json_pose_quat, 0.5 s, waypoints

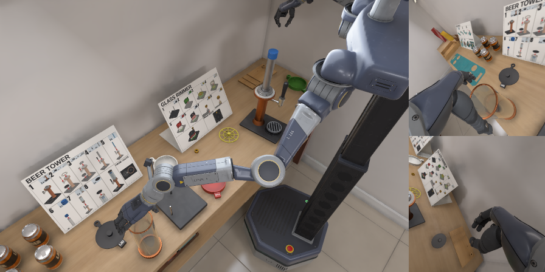R 423 -497 462, 0 0 -100, 94 34 0, 20, tips 15 29 124, 24 65 125, 6 65 125, -10 40 66, -21 39 59. L 490 695 282, 0 0 -100, -61 -79 0, 96, tips 15 18 120, 21 -111 122, 4 -111 123, -13 -112 119, -28 -109 99. Base. Camera 84 941 1196, 32 -57 -76, -87 -50 0
{"right": {"position": [0.423, -0.497, 0.462], "rotation": [0.002, -0.574, -0.819, 0.001], "gripper": 0.020, "thumb": [0.015, 0.029, 0.124], "index": [0.024, 0.065, 0.125], "middle": [0.006, 0.065, 0.125], "ring": [-0.010, 0.040, 0.066], "little": [-0.021, 0.039, 0.059]}, "left": {"position": [0.490, 0.695, 0.282], "rotation": [0.001, 0.947, -0.321, 0.002], "gripper": 0.096, "thumb": [0.015, 0.018, 0.120], "index": [0.021, -0.111, 0.122], "middle": [0.004, -0.111, 0.123], "ring": [-0.013, -0.112, 0.119], "little": [-0.028, -0.109, 0.099]}, "base": [0.000, 0.000, 0.000]}

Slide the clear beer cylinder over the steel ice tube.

{"right": {"position": [0.423, -0.496, 0.462]}, "left": {"position": [0.491, 0.696, 0.254], "rotation": [-0.002, 0.947, -0.320, -0.002]}}
